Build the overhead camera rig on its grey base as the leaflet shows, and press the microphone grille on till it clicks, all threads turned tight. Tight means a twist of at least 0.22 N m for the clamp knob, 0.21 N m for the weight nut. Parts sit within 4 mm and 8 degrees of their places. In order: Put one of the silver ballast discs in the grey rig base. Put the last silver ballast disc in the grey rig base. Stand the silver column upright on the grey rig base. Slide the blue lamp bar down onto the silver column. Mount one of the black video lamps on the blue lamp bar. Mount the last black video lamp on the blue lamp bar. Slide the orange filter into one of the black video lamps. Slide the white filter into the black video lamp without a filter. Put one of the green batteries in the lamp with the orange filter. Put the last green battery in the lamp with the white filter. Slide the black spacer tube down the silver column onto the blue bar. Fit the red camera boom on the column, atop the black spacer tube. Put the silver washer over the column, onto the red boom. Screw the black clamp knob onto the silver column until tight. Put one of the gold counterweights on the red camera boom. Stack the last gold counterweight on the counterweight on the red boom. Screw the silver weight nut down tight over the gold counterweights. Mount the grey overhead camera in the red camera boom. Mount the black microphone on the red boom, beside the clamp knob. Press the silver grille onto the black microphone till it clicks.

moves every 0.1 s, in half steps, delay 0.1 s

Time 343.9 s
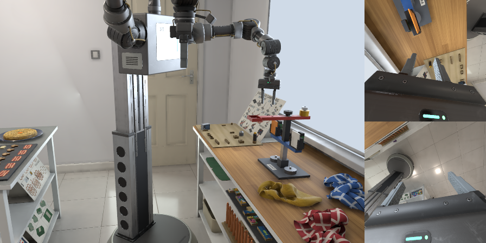C515 R502521499500600500498500400110e443434510 L613586658499600500407499536048e597487708

L440542598518482510504
L439540596521480511500e494518536
L439540596524480510503e496516531
L438538598524478510500e493520527
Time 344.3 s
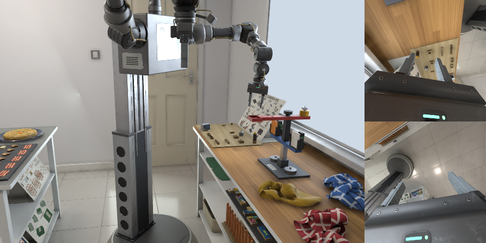C515 R503522499500600500498500400110e443434510 L601594678491599513403489523055e596491717

L436540601527476509504
L438540602527476507500
L439540600527476507503
L439538600529476508500
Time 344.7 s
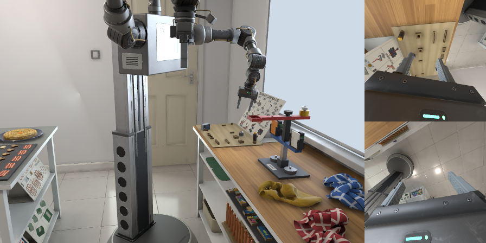C515 R503521499500600500498500400110e443434510 L588602698483594528402481504062e594497723

L440538598530476506504
L440536597532476502500
L438538598533476503504e494540504
L439538596532478502500e495538502
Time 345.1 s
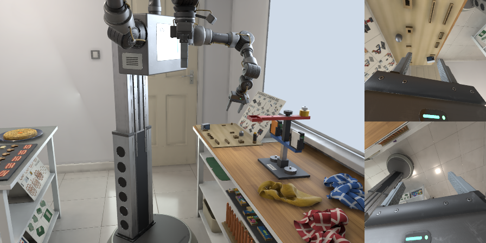C515 R503521499500600500498500400110e443434510 L576610718474586544404480482070e593505726

L440540597532478500500e491546505
L440538597530480500500e487552510
L440538597530482500500
L439540596531484498500
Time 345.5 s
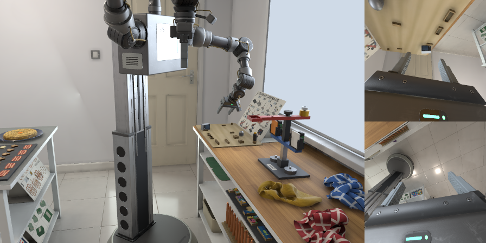C515 R503521499500600500498500400110e443434510 L564618737466574558408485465070e590515727

L440540592529484497500
L442540593527486498500e469566522
L442542593525488497500e465564527
L443546591523490497500e459564531
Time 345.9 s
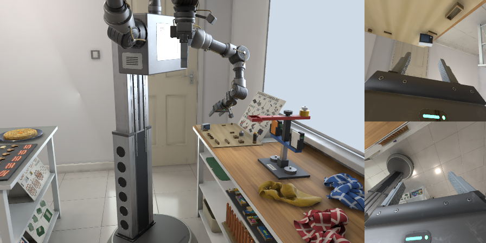C515 R503522499500600500498500400110e443434510 L552627756460562568412495453070e585528731

L449544581517492496500e461556525
L461538564e465542527
L473532543e473528523
L486524522e480522516
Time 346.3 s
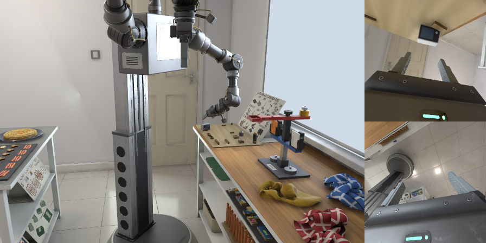C515 R503521499500600500498500400110e443434510 L543635770459557571413500450070e578537736

L493516512500500500500
hold
hold
hold
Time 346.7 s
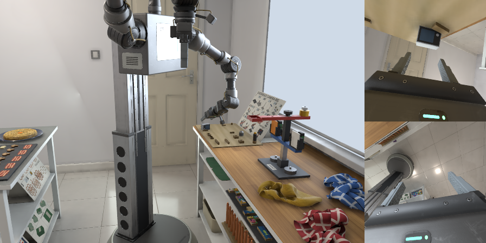C515 R503522499500600500498500400110e443434510 L543637771459557571413500450070e576539736

hold
L500522500
L500546500e481540488
L498560499500502500500
L499556502
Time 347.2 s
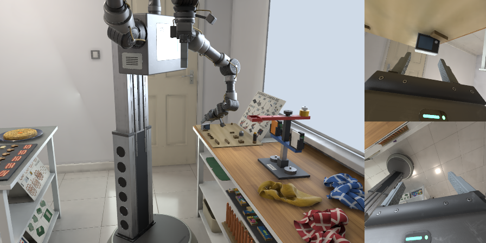C515 R503522499500600500498500400110e443434510 L543643771459557571413500450070e575543735

L500552500
L500542500e474534489
L498522499
hold
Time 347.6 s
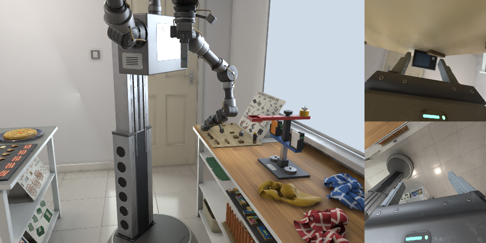C515 R503521499500600500498500400110e443434510 L542652772459557571413500450070e570552730

L502502501
L502502501499500497495
hold
hold
hold
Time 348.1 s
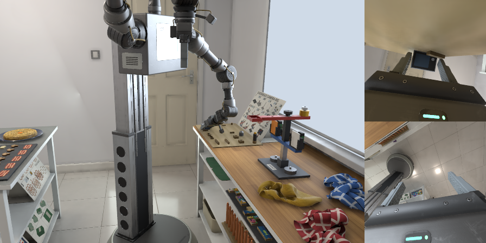C515 R503522499500600500498500400110e443434510 L542652772460557571413500451065e569553731

L503502499500500500460
L503502499500500500460
L500500500500500500490
L500500500498500499490
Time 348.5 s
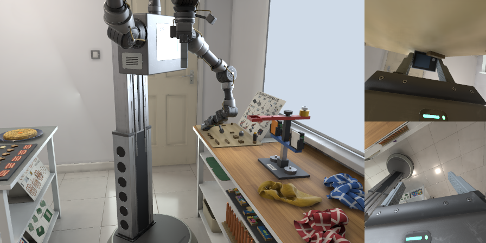C515 R503522499500600500498500400110e443434510 L542652772459557571413500451057e569553731

L500500500498500499490
hold
hold
hold
hold
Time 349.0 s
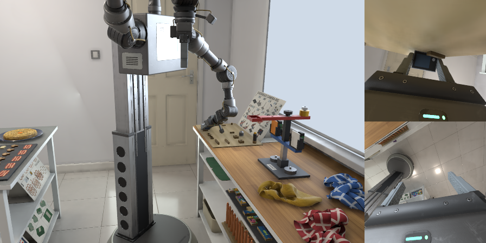C515 R503521499500600500498500400110e443434510 L542652772460558571413500451057e569553731

L503486497501500498500
L506470492500500496500
L518458473498498490500
L530452454497496486500
L543448433498492480500
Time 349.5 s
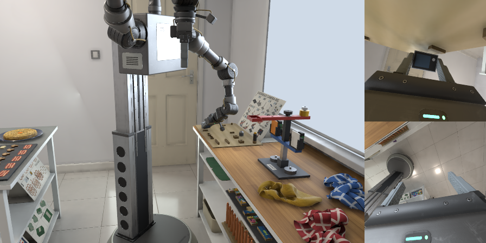C515 R503521499500600500498500400110e443434510 L545647768462560570413504450057e573545735

L549444419496492474500
L552446411494492472500e540446488
L552446407495490470500e546444472
L549448408493488469500e545446465
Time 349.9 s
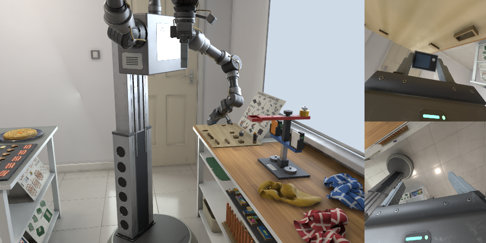C515 R503522499500600500498500400110e443434510 L553637754469568566417515446057e578537735

L545450406492488468500e542444461
L544450404492488468500e541446454
L546448400490486468500e538446451
L543450401490486468500e535448447
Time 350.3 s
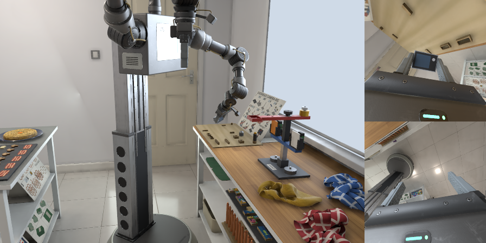C515 R503521499500600500498500400110e443434510 L564625732482579559429531437057e589523725

L541450402489486465500e531452441
L539452401489484465500e530450432
L537452401486484466500e527448431
L535452400485484468500e522452431
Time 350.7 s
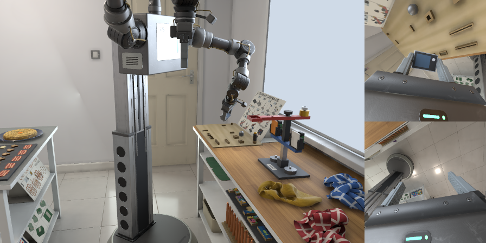C515 R503522499500600500498500400110e443434510 L571617715495585552443540429057e594515716

L534452402483484467500e518448425
L532454403483482467500e515448422
L531452400483482469500e509446415
L529454399483482469500e504444406
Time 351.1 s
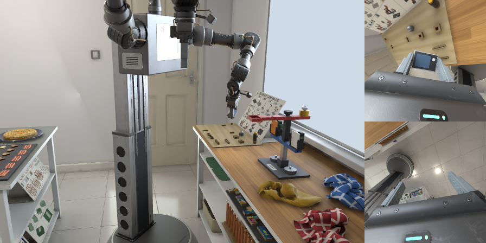C515 R503521499500600500498500400110e443434510 L579607695510590542461542418057e598504702

L528452397481484468500
L527452394480484470500e493448408
L525452393479484472500e485444405
L524450391477482471500e479446405
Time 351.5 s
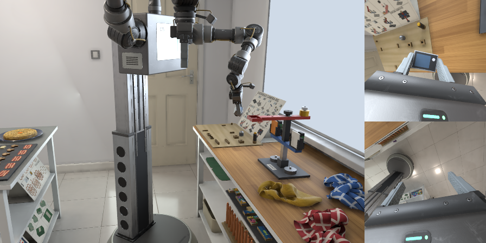C515 R503522499500600500498500400110e443434510 L585597672526591531483536408057e597491678

L520450389477484473500e471444403
L518450388478484476500e467442408
L517452390480486476500e463452413
L515456391480486476500e461462421
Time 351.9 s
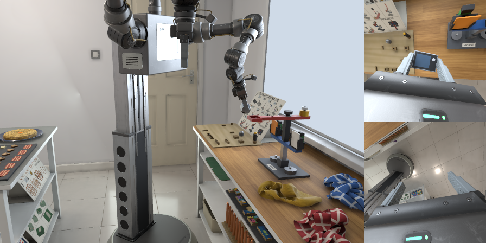C515 R503521499500600500498500400110e443434510 L589588652539590522497525403057e592482664

L512456388479488478500e449454414
L507458388478488480500e446458417
L505460389480490481500e448472427
L500468390485492485500e453490435
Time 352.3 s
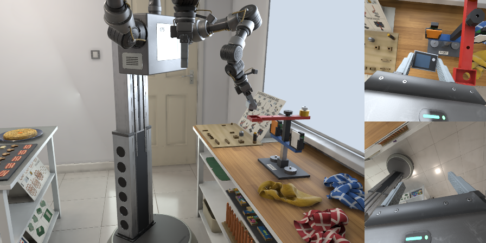C515 R503521499500600500498500400110e443434510 L591578627552585512511508401057e580473644

L498478400489494491500e457498443
L497494419
L497506445
L497514471
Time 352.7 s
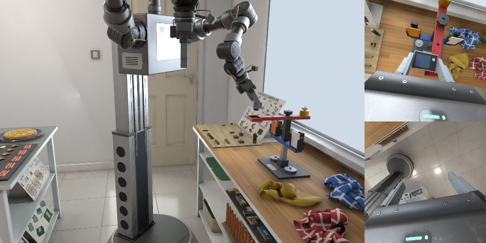C515 R503522499500600500498500400110e443434510 L591575608556582509514501401057e573474635

L498512488
hold
L499502502
hold
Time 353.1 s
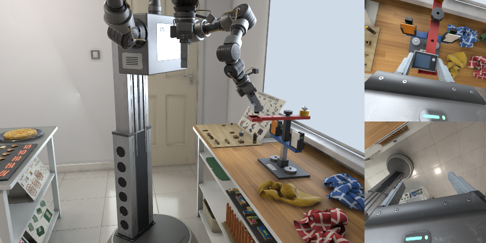C515 R503522499500600500498500400110e443434510 L591577605556582508514501401057e573475633

hold
hold
L495500487501496498500
L489500474499494497500
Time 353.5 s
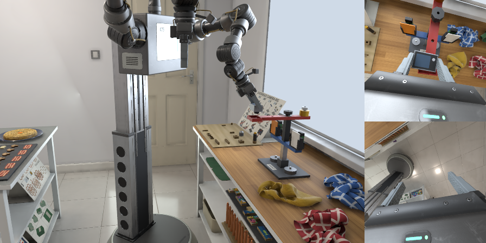C515 R503522499500600500498500400110e443434510 L590577605556582509515501401057e572476633

L484504470
L488506476500496500500
L493508486500498500500
L498508495
